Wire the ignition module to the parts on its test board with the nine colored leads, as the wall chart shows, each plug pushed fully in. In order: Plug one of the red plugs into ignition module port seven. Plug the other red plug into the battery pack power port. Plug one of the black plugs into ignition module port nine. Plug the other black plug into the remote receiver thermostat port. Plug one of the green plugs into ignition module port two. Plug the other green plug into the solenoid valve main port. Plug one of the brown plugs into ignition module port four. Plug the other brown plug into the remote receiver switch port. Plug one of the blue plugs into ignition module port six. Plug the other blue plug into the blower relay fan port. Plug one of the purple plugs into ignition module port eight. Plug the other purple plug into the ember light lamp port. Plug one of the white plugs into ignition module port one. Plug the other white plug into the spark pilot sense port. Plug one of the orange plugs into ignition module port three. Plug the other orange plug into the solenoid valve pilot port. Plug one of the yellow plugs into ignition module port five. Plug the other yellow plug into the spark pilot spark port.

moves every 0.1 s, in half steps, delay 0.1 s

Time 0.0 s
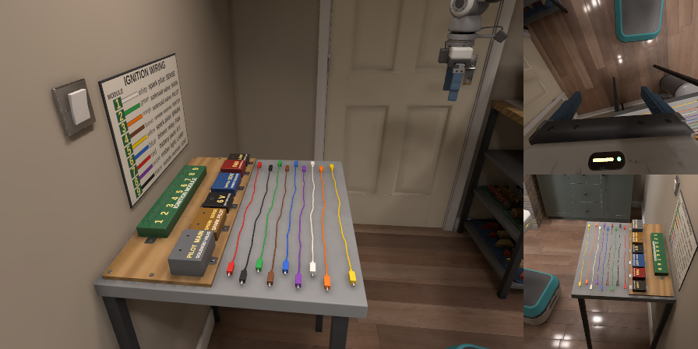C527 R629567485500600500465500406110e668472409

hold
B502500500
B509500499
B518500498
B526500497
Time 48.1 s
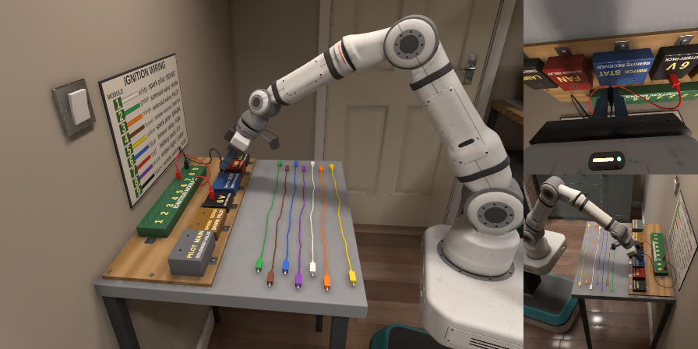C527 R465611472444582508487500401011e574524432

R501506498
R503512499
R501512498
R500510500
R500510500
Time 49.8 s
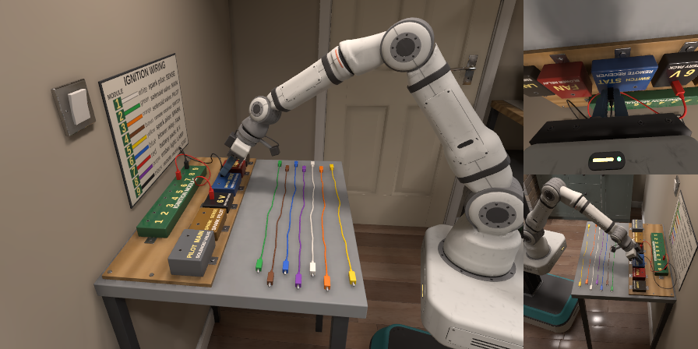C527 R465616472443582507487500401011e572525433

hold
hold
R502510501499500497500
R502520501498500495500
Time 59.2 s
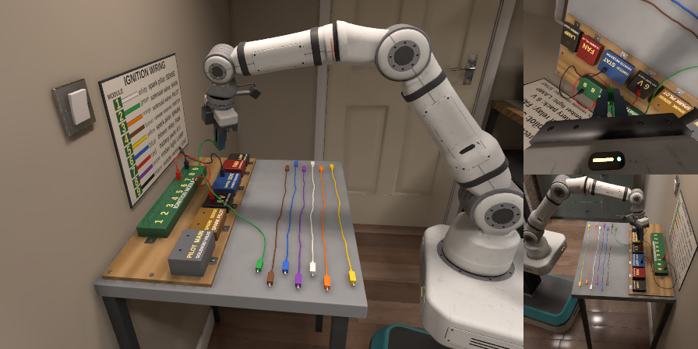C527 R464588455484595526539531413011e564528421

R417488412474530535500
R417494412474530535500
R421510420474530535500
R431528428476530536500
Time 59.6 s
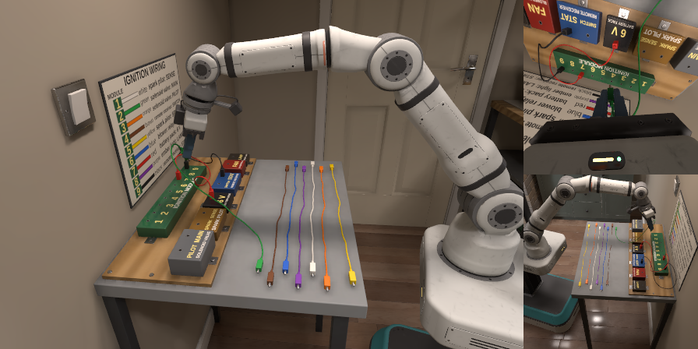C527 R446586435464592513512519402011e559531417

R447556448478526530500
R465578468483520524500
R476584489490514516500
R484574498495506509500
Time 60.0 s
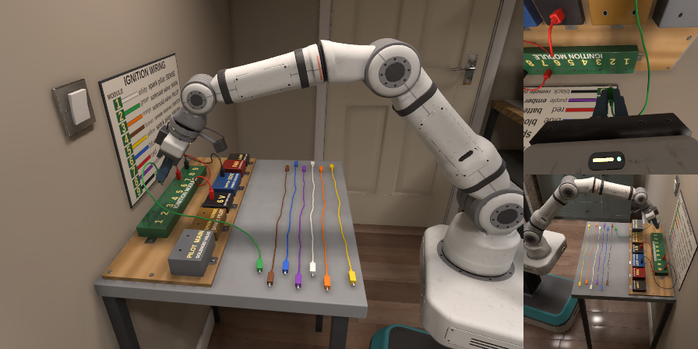C527 R434596423446584508490503401011e557533413

R480556503
R475540506
R477526504
R484514503
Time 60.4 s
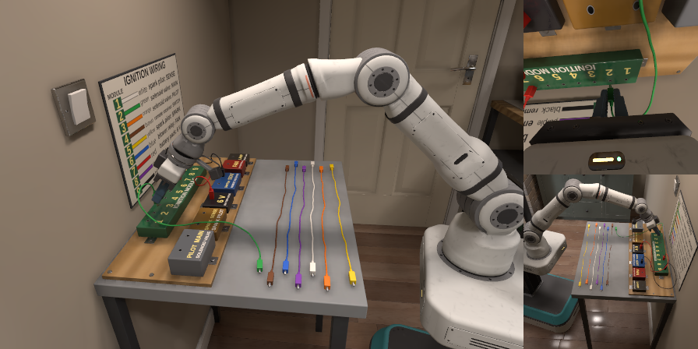C527 R429609423444582507487500401011e552538413

R493504502
R496500500
hold
R500500500500502500500
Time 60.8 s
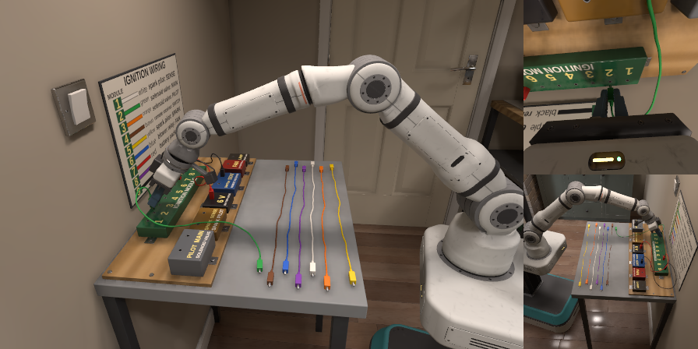C527 R427611424443582507487500401011e550540414

R502500501
hold
hold
hold
R500504500
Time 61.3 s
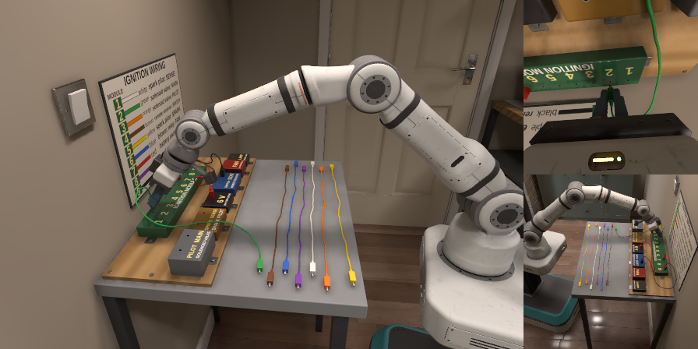C527 R427611424443582508486500401011e550540414

R500508500
R500510500
R502508501
R502508501
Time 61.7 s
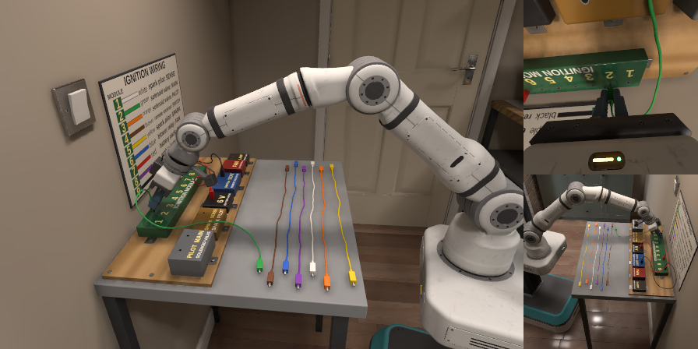C527 R427613424444582508486500401011e549541414

R500508500501500498500
R502516501
R502524501500500496500
R502532501498500493500
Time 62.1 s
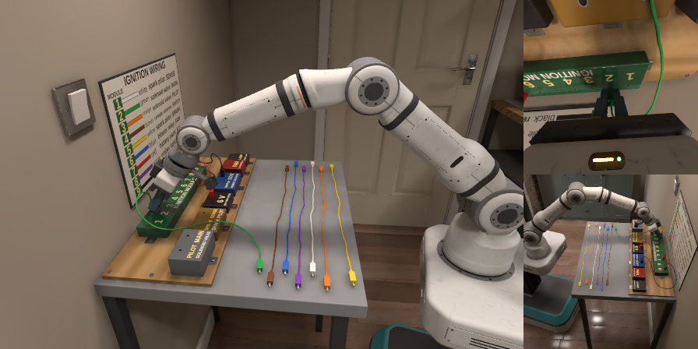C527 R427614423443582508487500401011e549541414

R500540500499500491500
R500542500499500491500
R500552500500500489500
R500554500
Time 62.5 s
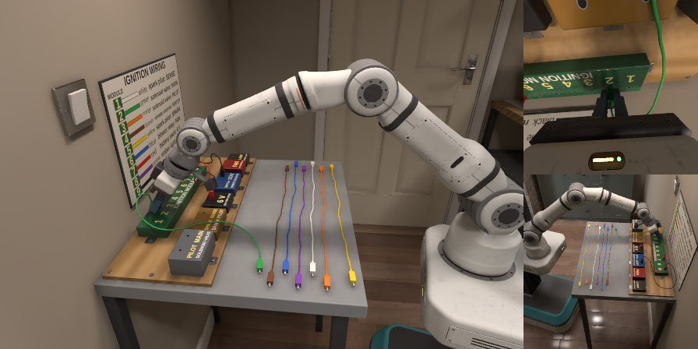C527 R427615423444582507487499401011e548542414

R500550500
R500526500500500494500
R502502501501500498500
R502496501501500498500
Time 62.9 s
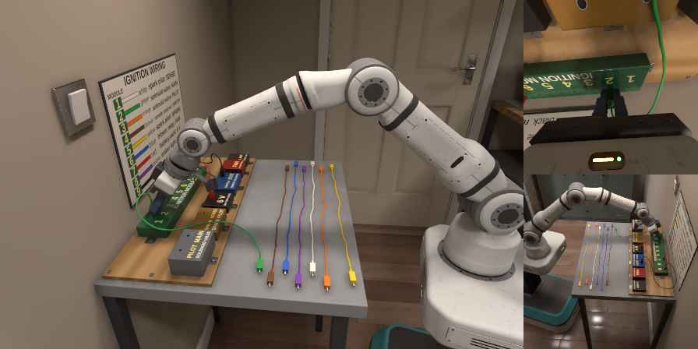C527 R427615423443582507487500401011e548542414

hold
hold
R502496501500500500511
hold
hold
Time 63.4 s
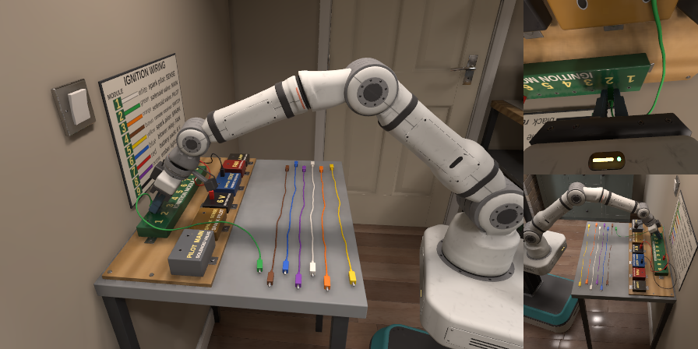C527 R427615424444582507487499401011e549541414

hold
hold
hold
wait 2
R509486499
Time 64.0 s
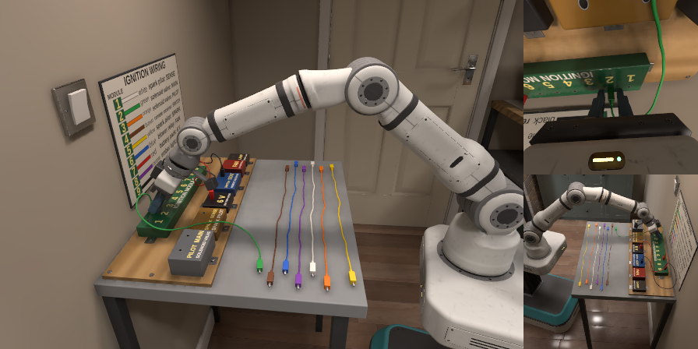C527 R427615424444582507487500401022e549541414

R520470497499502497500
R536446494490508492500
R546434491482516485500
R553426490473524475500
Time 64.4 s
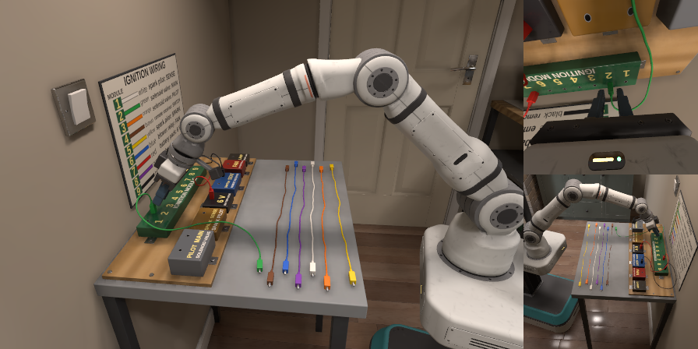C527 R432607423447585506482495402022e553537414

R559428485465530468500
R563436480459534466500
R568444476459536466500
R574462472460536464500
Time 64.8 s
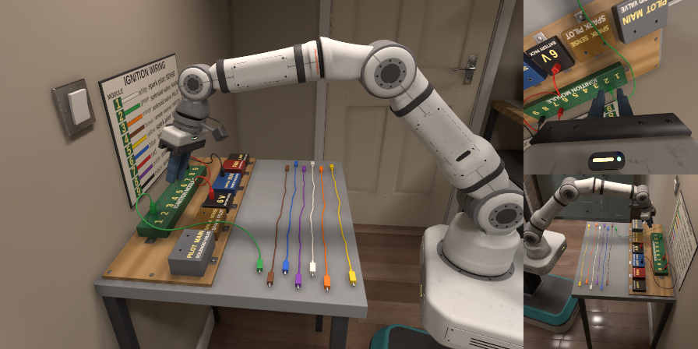C527 R445592419468594492457477413022e556534415

R578480469458534463500
R579498465458534463500
R579512465460534464500
R575526464460536464500
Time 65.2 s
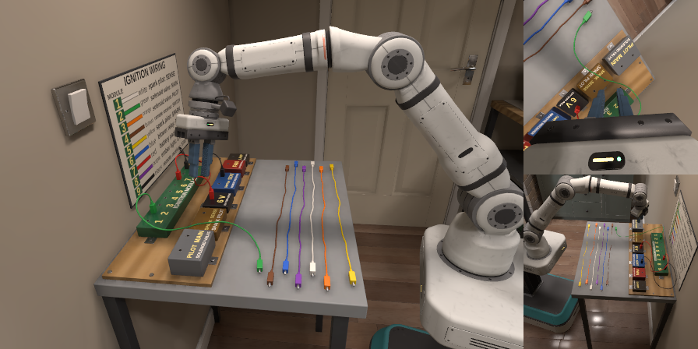C527 R462589412488594469430469436022e560530418

R573534465458536463500
R569540468458534463500
R565544469459534466500
R562550470459536466500
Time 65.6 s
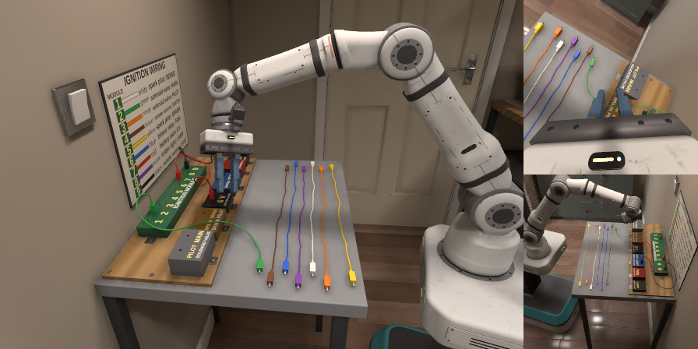C527 R478596405499582443409476467022e566527420

R558554470459534466500
R550558469465530468500
R540558466471524474500
R531552467480516484500
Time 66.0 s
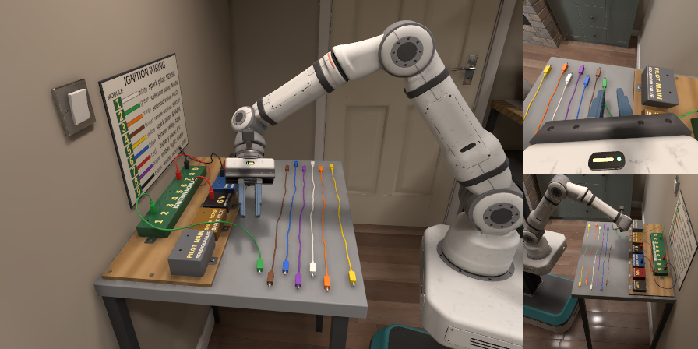C527 R490609398500563422400494495022e568526423

R519546473490508492500
R508534477
R503522486
R503510492
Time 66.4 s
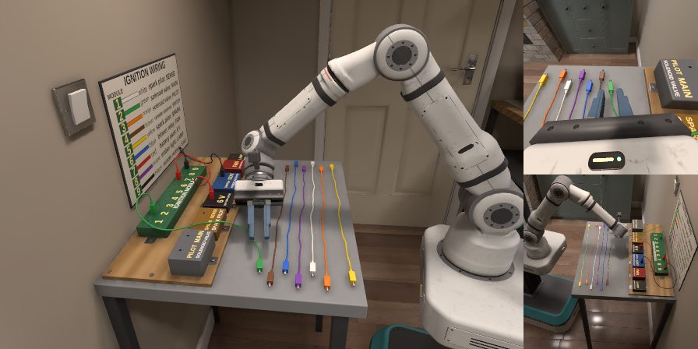C527 R493617392499557418400499501022e565527423

R501504496
hold
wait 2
R500502494501502498500
R499506485
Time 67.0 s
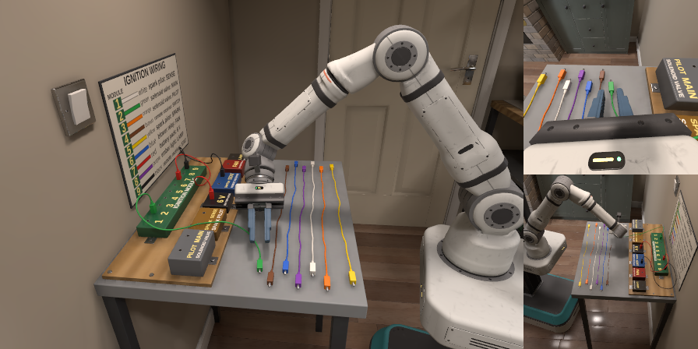C527 R493618392499557418400499501022e565528423

R499510474500504500500
R500516466500506500500
R500520466
R499522474500504500500
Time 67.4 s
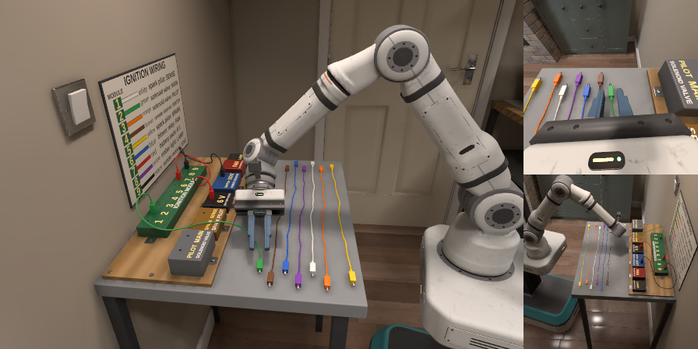C527 R493621386497557418400500504022e565528421

R499522485
R501520492
R499516497
R500512500
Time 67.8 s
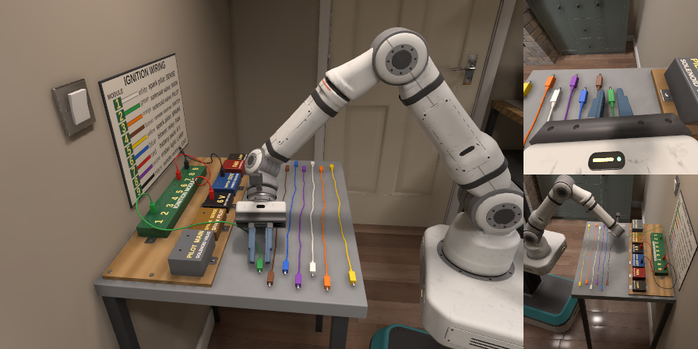C527 R493625382496557418400500505022e563529419

hold
hold
R502504501500500500479
hold
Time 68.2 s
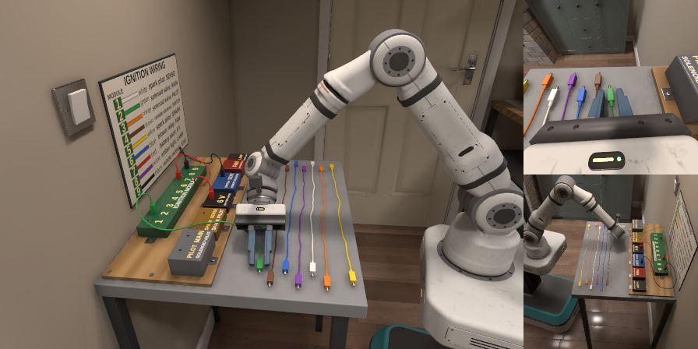C527 R493626382495557418400500506021e562529419

R498504499
hold
hold
R498504499
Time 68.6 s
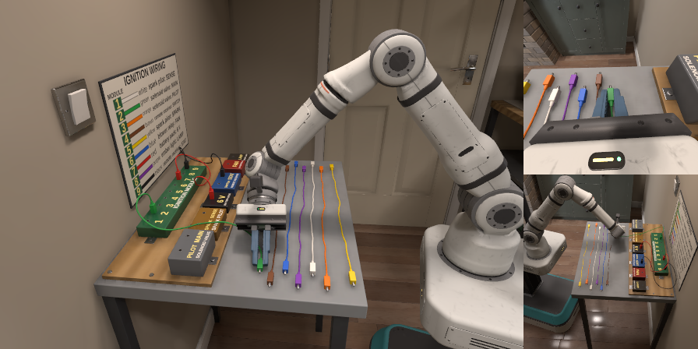C527 R493626382496557418400500505011e562529419

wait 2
R499490502504498501500
R499474504509494505500
R500450506515488512500
R500432511523480519500
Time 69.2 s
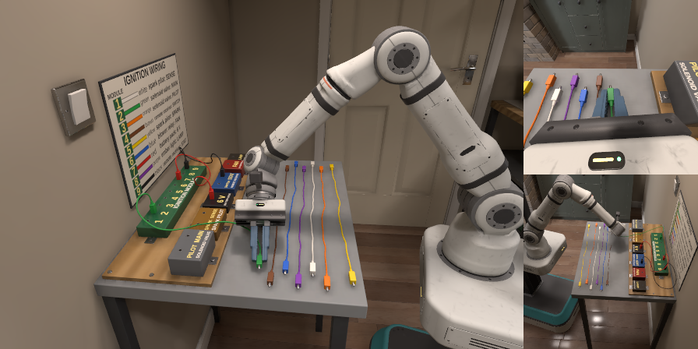C527 R493623383497560420400497502011e564528419

R498424512531472524500
R493424512536468528500
R483428513538466531500
R474430514537466533500
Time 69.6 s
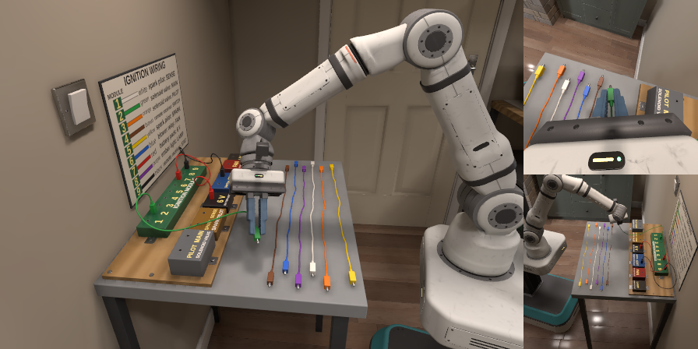C527 R492607386498577436404480478011e574521415

R463436514539466532500
R455442513539466532500
R444452513539466532500
R438458513539466534500
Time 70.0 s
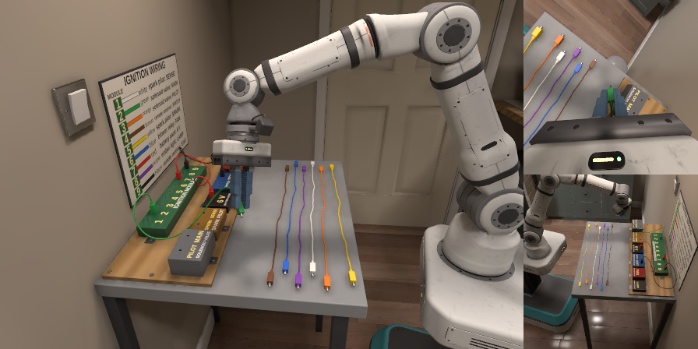C527 R483593389492591460421470447011e578518410

R434464512537466533500
R432468511537468533500
R427472512539468534500
R429474512539466534500
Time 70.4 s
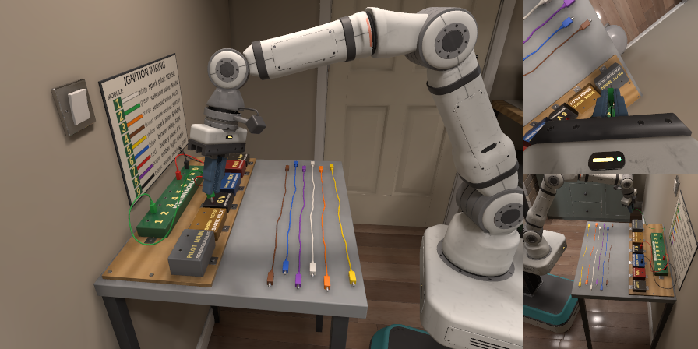C527 R468585391475596483445472421011e575520407

R431488513539466532500
R438504511538468531500
R456532509536470530500
R476558506531474526500
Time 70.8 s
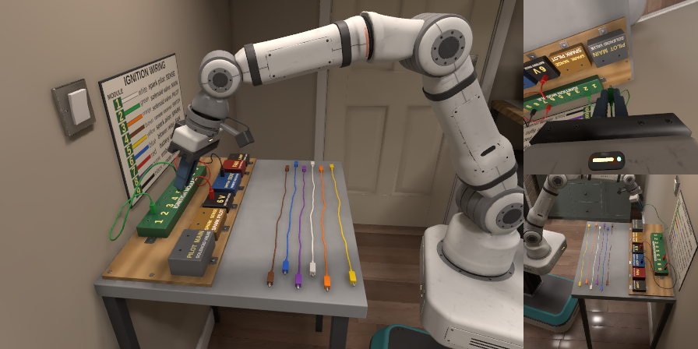C527 R454584394455589502473488405011e572522403

R496574500521480518500
R509580499513488511500
R515570501
R513554499
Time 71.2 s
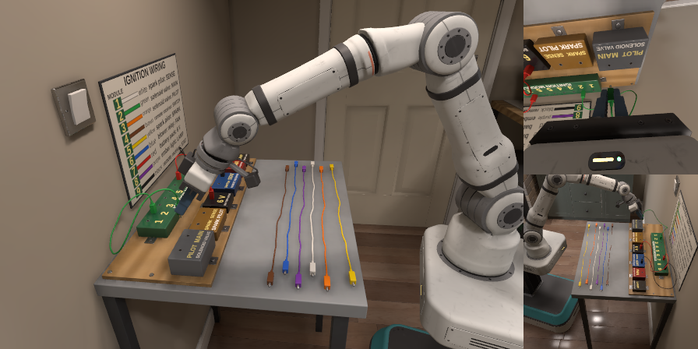C527 R453600394444582508486500401011e573521402

R509536499
R504522500500500500500
R504510500
R503504499
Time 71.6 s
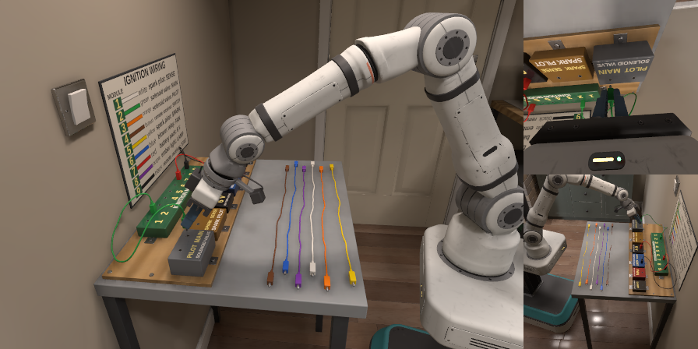C527 R455607394444582508486500401011e572522401

R500500500
hold
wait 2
R500506500
R500512500
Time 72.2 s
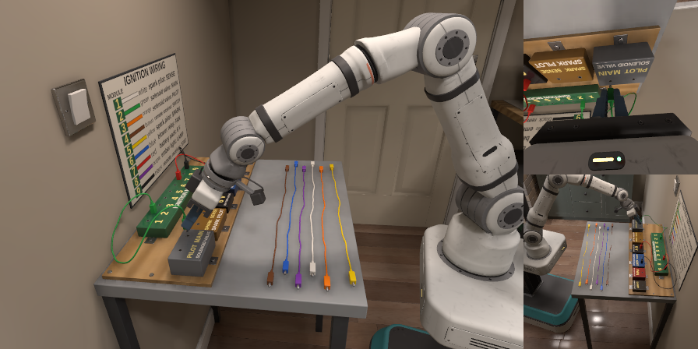C527 R455607394444582508486500401011e572522401

R500512500
R500508500
R500508500
R500510500
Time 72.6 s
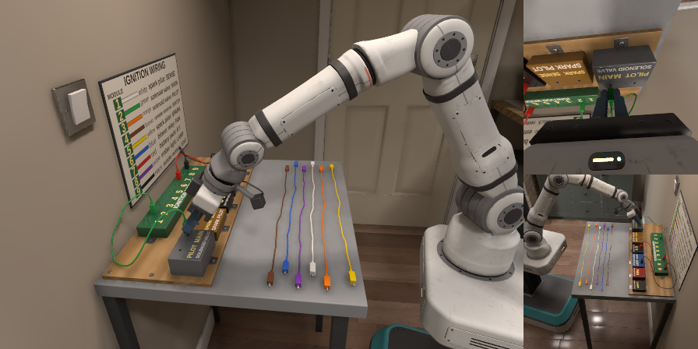C527 R455610394444582508486500401011e571523401

R500518500500500496500
R498528499500500494500
R498536499500500494500
R498544499499500491500
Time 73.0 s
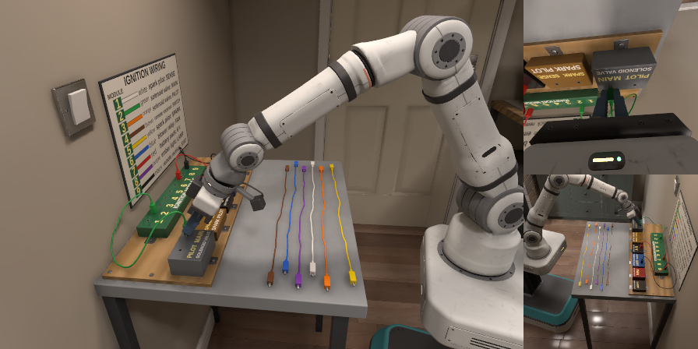C527 R455611394444583508486500401011e570523401

R497554501500500489500
R497562501500500487500
R497560501
R497550501500500489500
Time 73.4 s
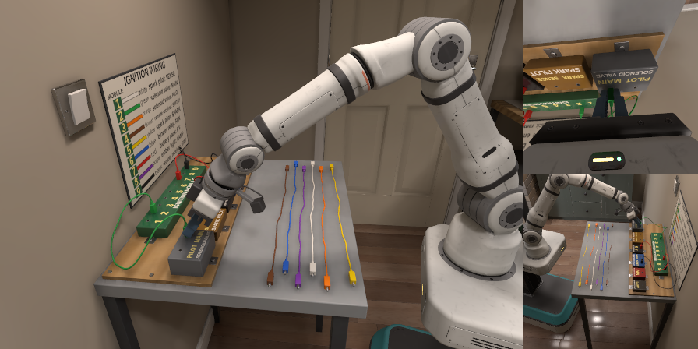C527 R455612394444583508487500401011e569524401

R500526500500500496500
R500502500500500500500
R500496500500500500500
hold
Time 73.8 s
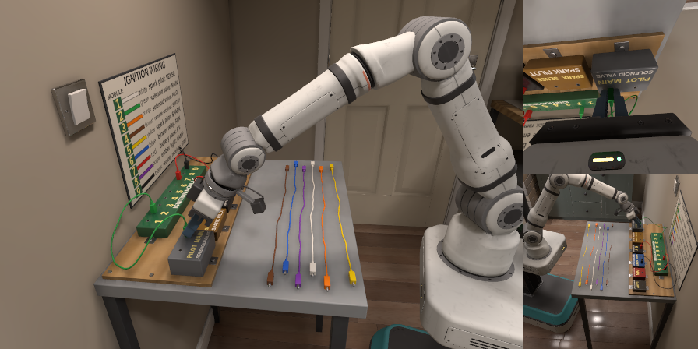C527 R455612394444582508487500401011e570523401

hold
R500496500499500502511
hold
hold
hold
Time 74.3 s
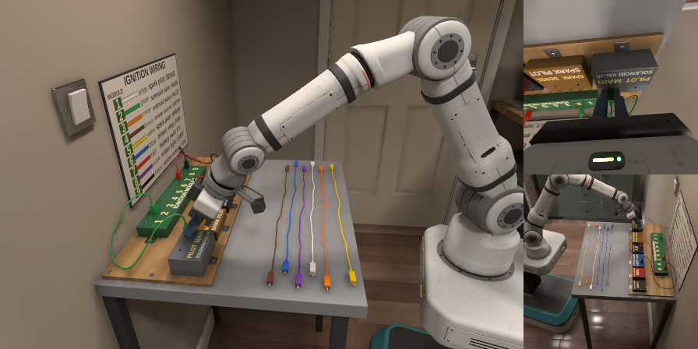C527 R454612394444582507487500401015e570523401

hold
hold
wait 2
R509486499499502497497
R520470497497504497500
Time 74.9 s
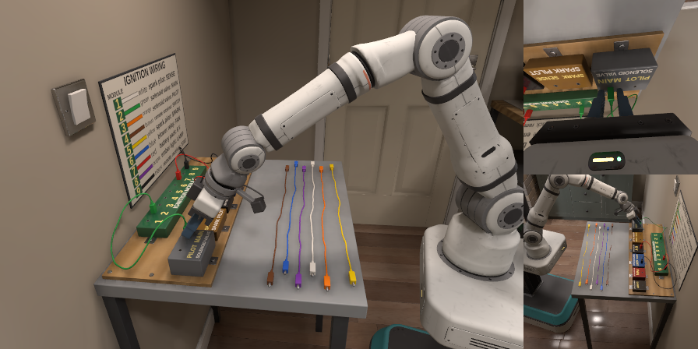C527 R455611394443582507487500401022e570523401

R534452495490510492500
R541444494480518484500
R541442492470526476500
R542448490462532471500
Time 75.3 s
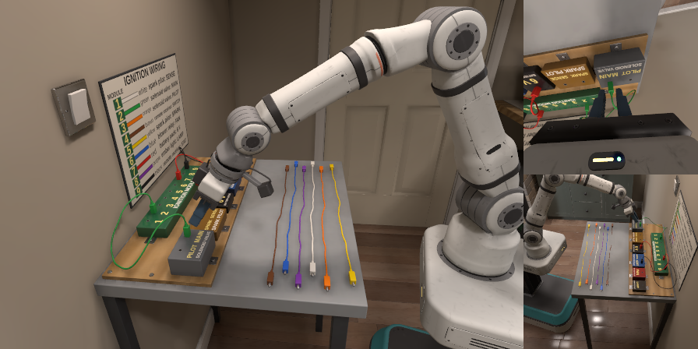C527 R461602393449586505478493403019e577519402

R546454491459536468500
R550458493457538467500
R552468492457538467500
R553482494459538468500
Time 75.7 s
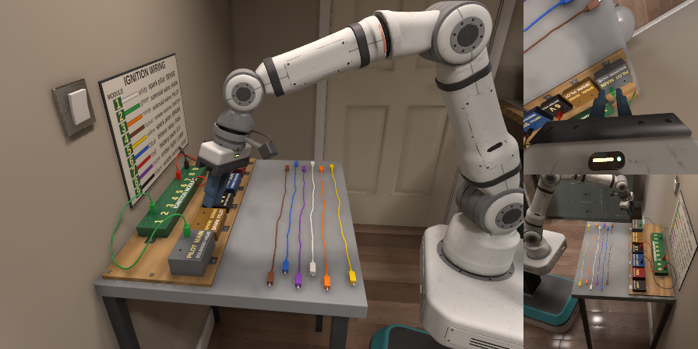C527 R471592391469594488450474417019e579518405

R555496497459538468500
R555510497457536467500
R552522498457536467500
R547530500459538468500
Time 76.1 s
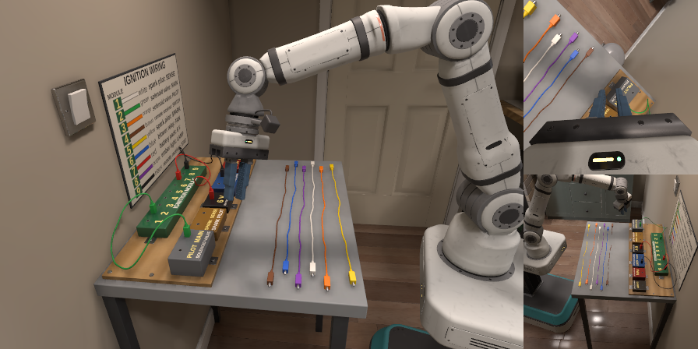C527 R483590390486592464423467445019e582516409

R542536501459538468500
R539542499459536468500
R535546498459536468500
R531546497458536470500
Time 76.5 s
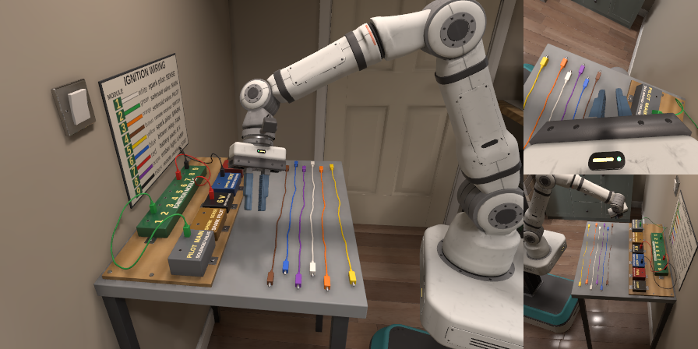C527 R493598390493579440405476480019e582517414

R528550493461532473500
R523554489469528476500
R517554483480518484500
R510550478490510492500
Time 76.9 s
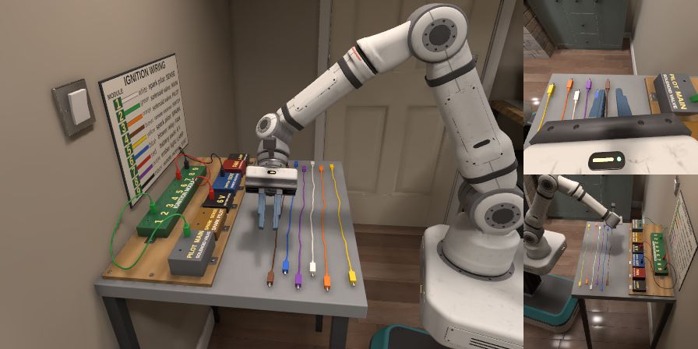C527 R499609388490561421400496509019e578519419

R505536481
R501522485
R500510494500500500500
R499504497
